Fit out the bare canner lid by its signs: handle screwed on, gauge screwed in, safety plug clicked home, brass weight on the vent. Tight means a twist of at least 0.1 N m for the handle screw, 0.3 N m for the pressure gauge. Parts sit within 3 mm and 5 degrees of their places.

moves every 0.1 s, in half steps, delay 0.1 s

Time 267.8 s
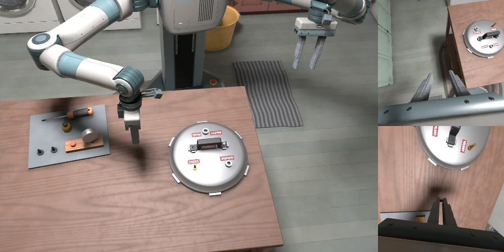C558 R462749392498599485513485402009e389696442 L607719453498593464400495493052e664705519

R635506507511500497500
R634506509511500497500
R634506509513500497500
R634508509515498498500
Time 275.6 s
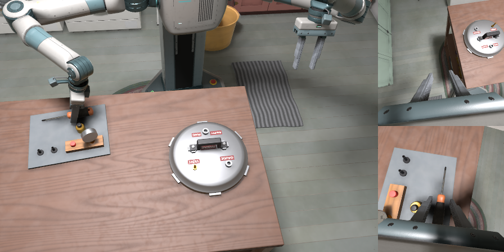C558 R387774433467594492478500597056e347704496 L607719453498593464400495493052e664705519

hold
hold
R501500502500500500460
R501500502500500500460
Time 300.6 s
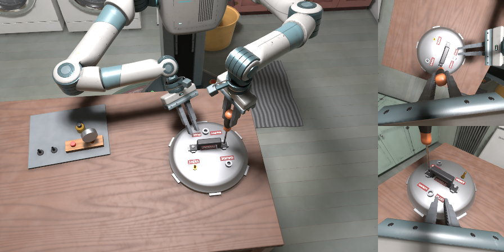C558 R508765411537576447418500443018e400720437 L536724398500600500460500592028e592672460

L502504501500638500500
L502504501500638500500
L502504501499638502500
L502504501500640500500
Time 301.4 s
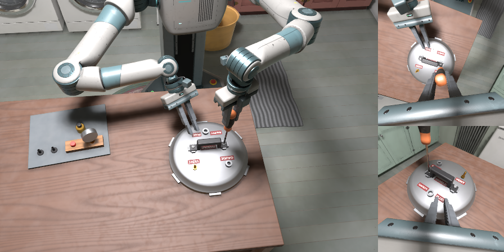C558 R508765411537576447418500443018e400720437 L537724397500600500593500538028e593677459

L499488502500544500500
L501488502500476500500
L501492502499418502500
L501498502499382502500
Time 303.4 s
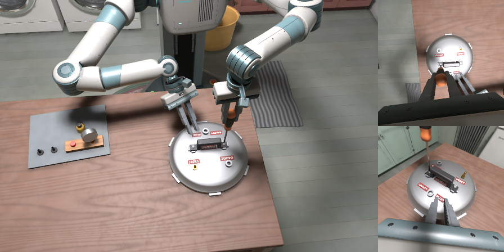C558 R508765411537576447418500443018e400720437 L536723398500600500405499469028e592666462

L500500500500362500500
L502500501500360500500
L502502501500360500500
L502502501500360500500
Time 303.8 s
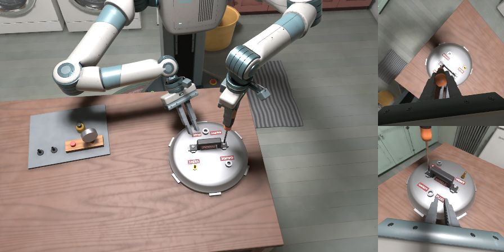C558 R508765411537576447418500443018e400720437 L536723397500600500465500406028e590662463

L502502501500368500500e485474508
L501508502499406502500
L501514502
L501514502500482500500
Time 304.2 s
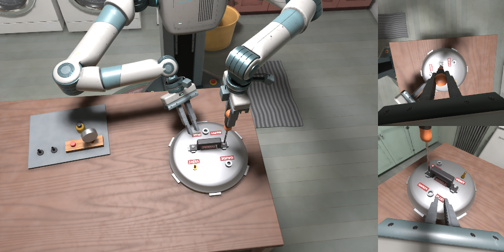C558 R508765411537576447418500443018e400720437 L536724397500600499524500403028e589659464

L501510502500494500500
hold
hold
hold
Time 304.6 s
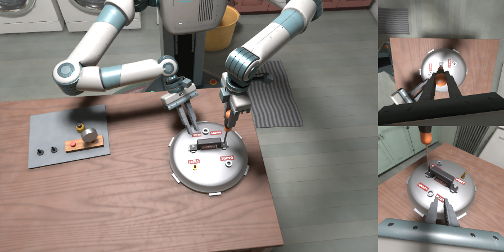C558 R508765411537576447418500443018e400720437 L536725397500600499527499404028e589659464

L501504502502546501500
L501504502502590501500
L501504502500624500500
L501504502500634500500
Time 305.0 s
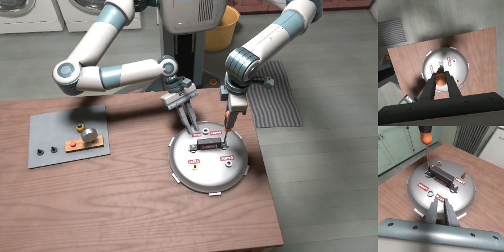C558 R508765411537576447418500443018e400720437 L536725397500600500488500401028e590661463

L501504502500638500500
L501504502500640500500
L501504502500640500500
L501504502500640500500
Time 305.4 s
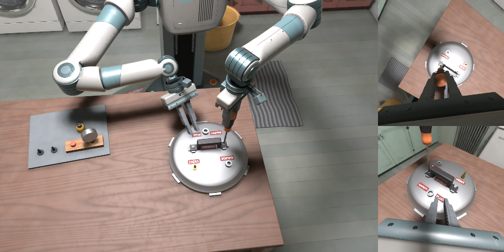C558 R508765411537576447418500443018e400720437 L536725397500600500421500439028e591665462

L501504502500640500500
L501504502500640500500
L503504503499640502500
L503504503499640502500
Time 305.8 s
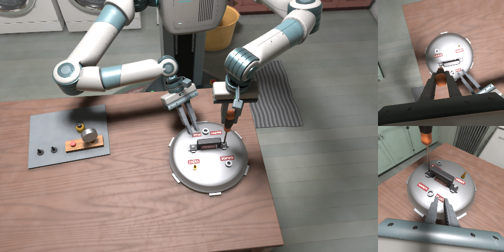C558 R508765411537576447418500443018e400720437 L536725398501600500401501514028e592669461

L503504503499640502500
L501504502500640500500
L501504502500642500500
L502504501500642500500
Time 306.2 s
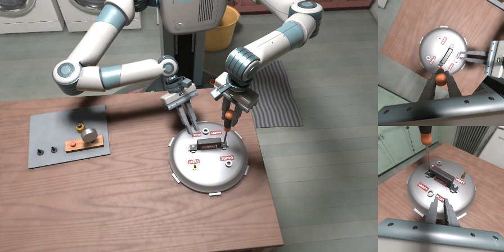C558 R508765411537576447418500443018e400720437 L536725398500600500442500581028e593672460

L502504501500640500500
L502504501500640500500
L502504501499640502500
L502504501499640502500e497508495
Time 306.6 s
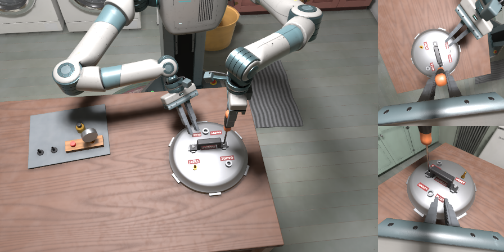C558 R508765411537576447418500443018e400720437 L536725398501600500518500598028e593674459

L502504501500640500500
L500504500500640500500
L500504500500640500500
L500502500500634500500
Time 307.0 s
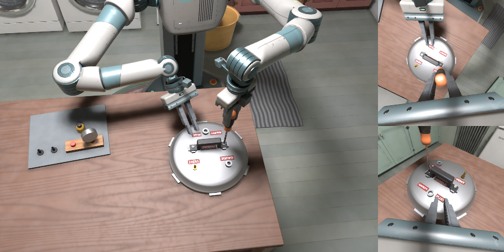C558 R508765411537576447418500443018e400720437 L536725397500600500583500555028e593676459

L499496502500596500500
L501488502499546502500
L501488502499476502500
L501490502501418502500
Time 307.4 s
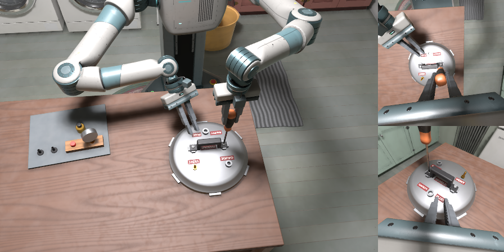C558 R508765411537576447418500443018e400720437 L536723397500600499597500523028e593676459

L501498502502380501500
L499500502500366500500
L501502502500362500500
L501502504500362500500
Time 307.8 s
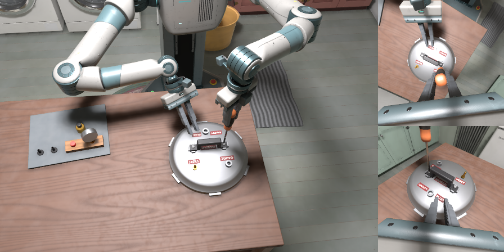C558 R508765411537576447418500443018e400720437 L536723397500600500558500581028e592674459

L501500504499362502500
L499500502500362500500
L499500502500362500500e494478507
L499502502500362500500
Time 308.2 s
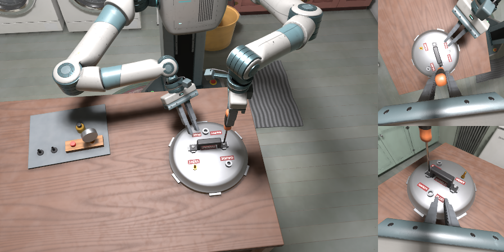C558 R508765411537576447418500443018e400720437 L536723398500600500483500598028e592672460

L499500502499360502500
L499500502499360502500
L502500501500360500500
L499502502500362500500
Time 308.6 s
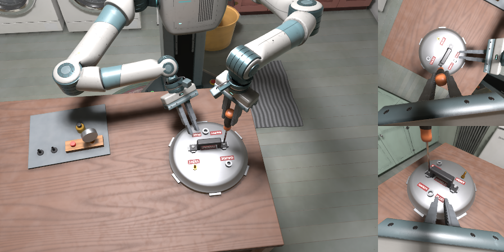C558 R508765411537576447418500443018e400720437 L536723398500600500417500556028e592669461

L499502502500362500500
L500500500500362500500
L502500501500360500500
L502500501500360500500
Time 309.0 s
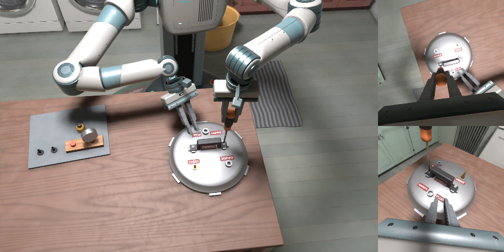C558 R508765411537576447418500443018e400720437 L536723397500600500402500479028e591666462

L502502501500360500500
L502500501500362500500
L502502501500362500500
L502502501500362500500
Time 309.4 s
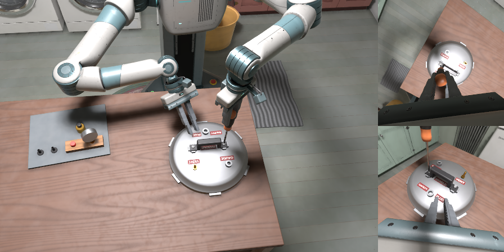C558 R508765411537576447418500443018e400720437 L536723397500600500447500415028e590663463

L502502501500360500500e487472509
L502500501500368500500
L501508502500404500500
L501514502500456500500
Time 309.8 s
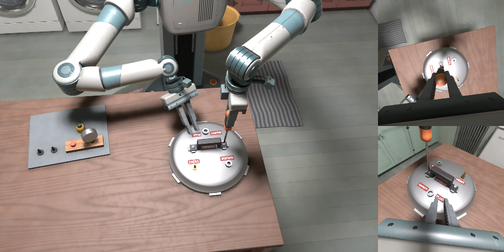C558 R508765411537576447418500443018e400720437 L536723397500600500518500402028e589659464

L501514502500526500500
L501510502500582500500
L501506502500618500500
L501504504500632500500
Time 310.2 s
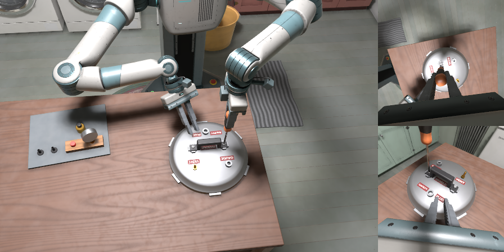C558 R508765411537576447418500443018e400720437 L536725397500600500497500400028e589660464

L501504502500638500500
L501504502500640500500
L501504502500640500500
L501504502500638500500
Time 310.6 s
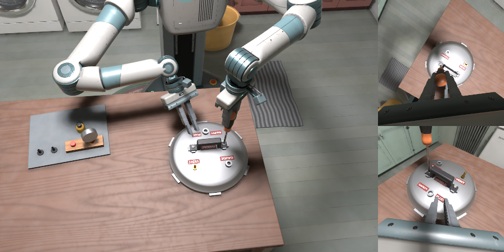C558 R508765411537576447418500443018e400720437 L536725397500600500420500440028e591665462

L501504502500638500500
L503504503499640502500
L503504503499640502500
L503504503499640502500
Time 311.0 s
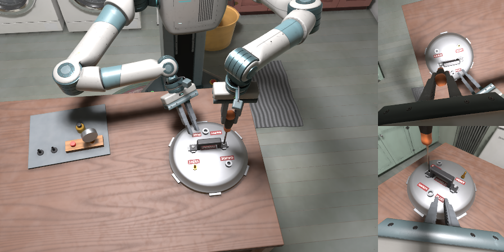C558 R508765411537576447418500443018e400720437 L536725398500600500401500515028e592669461

L501504502500640500500
L501504502500638500500
L501504502500638500500
L501504502500638500500
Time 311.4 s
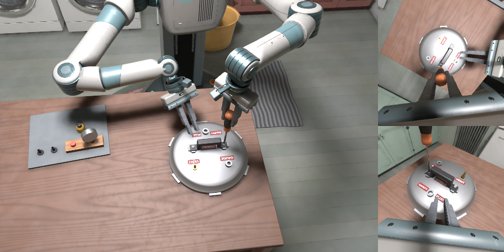C558 R508765411537576447418500443018e400720437 L536725398501600500442500582028e593672460

L502504501499640502500
L502504501499640502500
L502504501499640502500
L502504501500638500500
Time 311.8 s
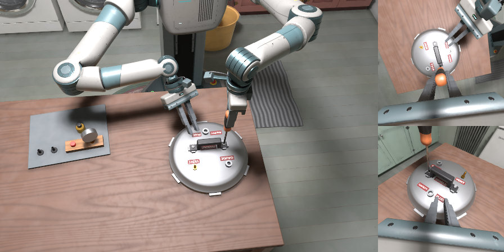C558 R508765411537576447418500443018e400720437 L536725398500600500509500600028e593674459

L500504500500638500500
L500504500500638500500
L500504500500640500500
L500502500500632500500
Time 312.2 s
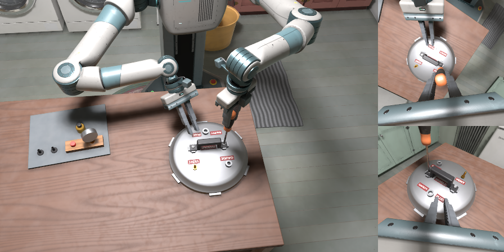C558 R508765411537576447418500443018e400720437 L536725397500600500584500555028e593677459

L499496502500596500500
L501488502
L501488502
hold
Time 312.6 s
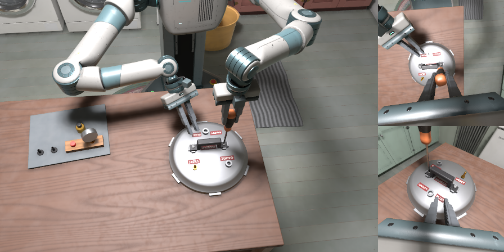C558 R508765411537576447418500443018e400720437 L536724397500600500599500516028e592677458

hold
hold
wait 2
L501500502500456500500e495490503
L501500502499410502500
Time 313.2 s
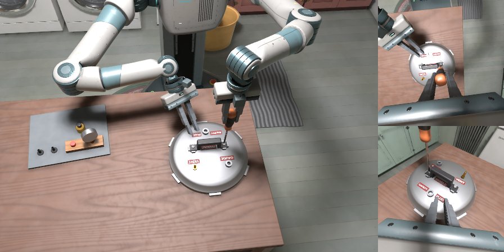C558 R508765411537576447418500443018e400720437 L536723397500600500599500517028e592676459

L501500502499376502500
L501500504499366502500
L501502504502364501500
L499502504502362501500
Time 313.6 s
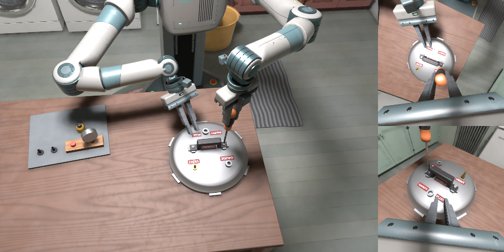C558 R508765411537576447418500443018e400720437 L536723397500600499573500568028e593675459

L499500502499362502500
L499500502500360500500
L501500502500360500500
L499502502500360500500e495480505
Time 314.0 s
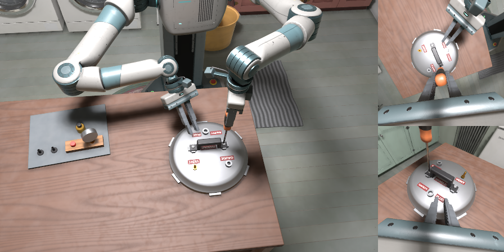C558 R508765411537576447418500443018e400720437 L536723398500600500492500600028e592672460

L499502502500362500500
L499502502499362502500
L499500502499362502500
L502500501500360500500
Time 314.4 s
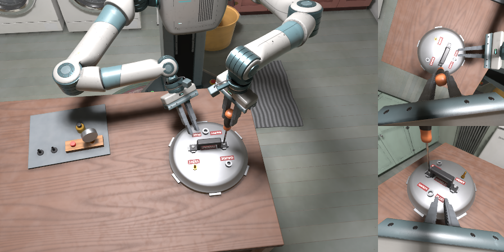C558 R508765411537576447418500443018e400720437 L536723398500600500423500564028e592669461

L502500501500360500500
L500502500500362500500
L500500500500362500500
L501500502500362500500
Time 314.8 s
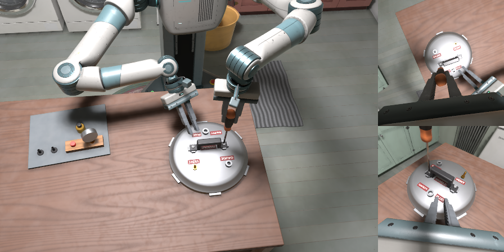C558 R508765411537576447418500443018e400720437 L536723397500600500401500489028e592667461

L502500501500360500500e488474507
L502502501500360500500
L502500501500360500500
L502502501500362500500
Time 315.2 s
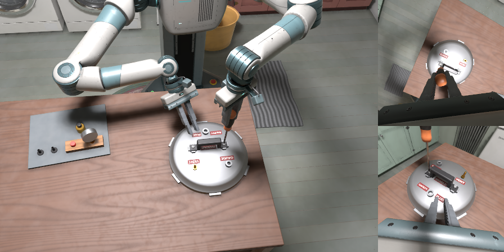C558 R508765411537576447418500443018e400720437 L536723397500600500439500421028e590662463

L502500501500362500500
L502502501500368500500
L501508502500404500500
L501514502500456500500
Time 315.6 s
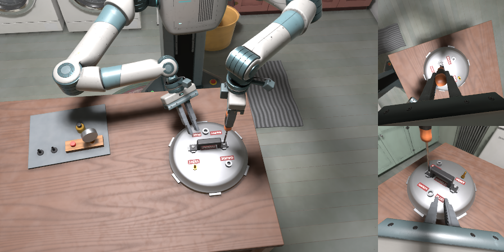C558 R508765411537576447418500443018e400720437 L536723397500600500504500400028e589660464

L501514502500524500500
L501510502500580500500
L501504502500616500500
L501504502500632500500
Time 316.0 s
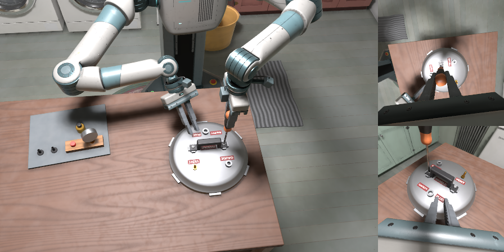C558 R508765411537576447418500443018e400720437 L536725397500600500498500400028e590661463

L501504502500636500500
L501504502500636500500
L501504502500636500500
L501504502500636500500
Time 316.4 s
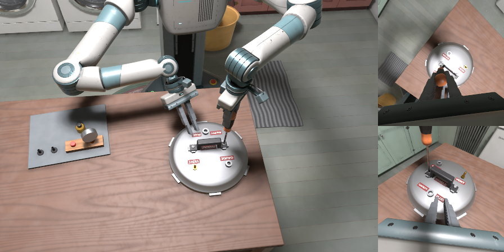C558 R508765411537576447418500443018e400720437 L536725397500600500428500431028e591665462

L501504502500638500500
L501504502499636502500
L503504503499630502500
L503504503499620502500
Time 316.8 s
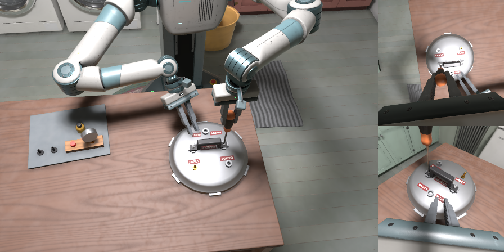C558 R508765411537576447418500443018e400720437 L536725398500600500400500502028e592669461

L501504502499602502500
L501504502500580500500
L499504502500550500500
L499504502500528500500
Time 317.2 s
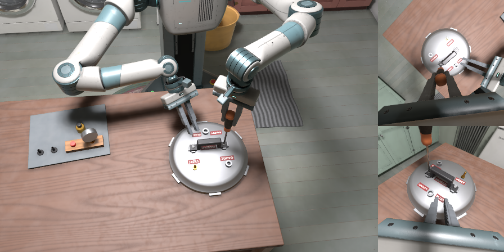C558 R508765411537576447418500443018e400720437 L536725398500600500413500550028e593671460

hold
hold
hold
hold
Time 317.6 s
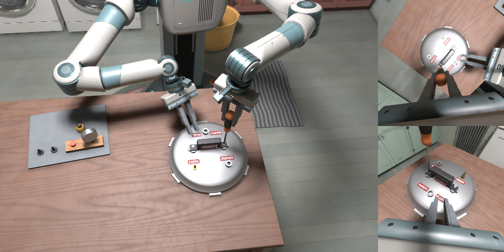C558 R508765411537576447418500443018e400720437 L536725398500600500419500559028e592671460

L499502502499488502500e498492501
L499498502499474502500
L499484502499464502500
L501464502500460500500
L501442502500440500500
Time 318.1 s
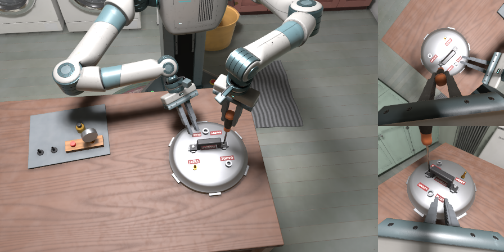C558 R508765411537576447418500443018e400720437 L536724398500600500412500547028e592668461

L499432502500414500500
L489436501500392500500
L476452498500382500500
L457472497500380500500
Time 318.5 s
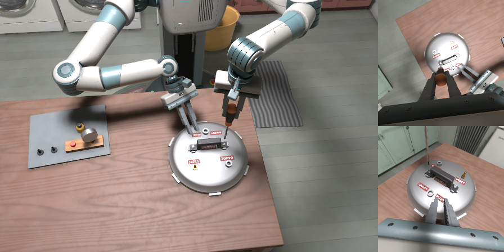C558 R508765411537576447418500443018e400720437 L536714398500600500400500508028e589663462

L444488493498380499500
L436496493498380499500
L434500491500380500500
L432500490500378500500
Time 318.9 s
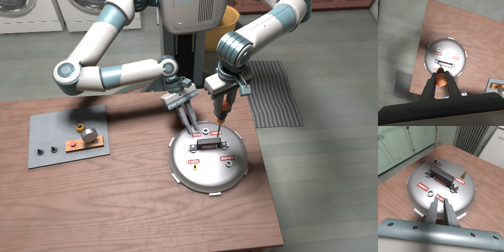C558 R508765411537576447418500443018e400720437 L526711396500600500423500436028e577658462

L432500490500378500500
L432502492498380499500
L436502493498384501500
L446510494498402501500
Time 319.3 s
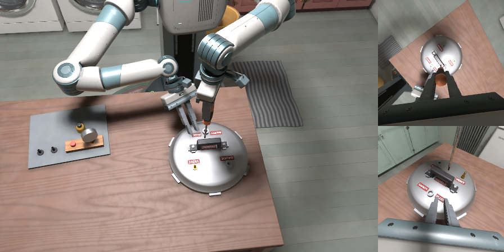C558 R508765411537576447418500443018e400720437 L514711394500600500483500402028e564657461

L460514495499426502500
L478514498500456500500
L492508500500478500500
hold
